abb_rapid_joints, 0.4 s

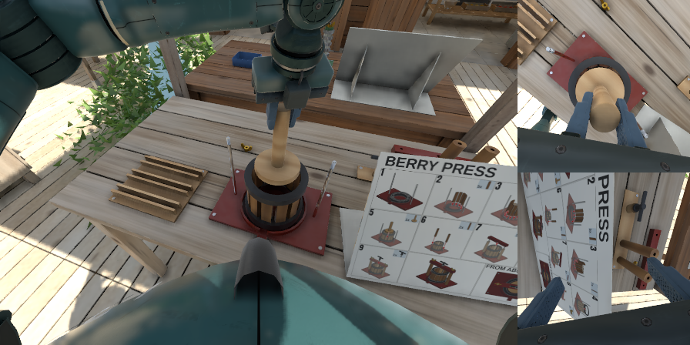R joints 133 103 -103 121 -90 100 -75, 338 -459 305, 35 1 -94, 93 7 35, 110. L joints 105 6 -87 89 91 -96 -86, 452 -43 301, 25 5 -97, 19 -98 0, 29. Torso joints 377. Base. Head 0 49. Camera 108 0 542, 66 0 -75, 0 -100 0
T_ROB_R: MoveAbsJ [132.9,103.5,-103.4,121.3,-89.6,99.8,-75.5], vmax, fine, tool0;
T_ROB_R: g_MoveTo 110.0;
T_ROB_L: MoveAbsJ [105.3,6.0,-87.5,89.0,90.5,-95.6,-86.3], vmax, fine, tool0;
T_ROB_L: g_MoveTo 29.3;
Set_torso [376.5];
Set_base [0.0,0.0,0.0];
Set_head [0.0,48.6];

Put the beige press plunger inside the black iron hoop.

T_ROB_R: MoveAbsJ [133.0,103.5,-103.3,121.3,-89.5,99.9,-75.5], vmax, fine, tool0;
T_ROB_L: MoveAbsJ [104.8,6.4,-89.2,90.1,89.9,-93.7,-85.6], vmax, fine, tool0;
T_ROB_L: g_MoveTo 0.2;
